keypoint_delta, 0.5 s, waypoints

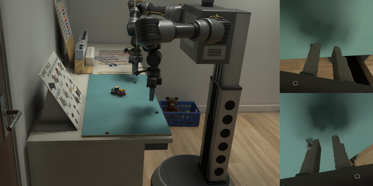R -6 599 1899, -1 100 0, 42 1 91, 21. L 87 584 1437, 0 100 0, 18 0 98, 21. Base. Camera 668, 2 36 93, 100 -4 0

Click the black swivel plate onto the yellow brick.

R500501500 L527539470499500501503500501 B500500500
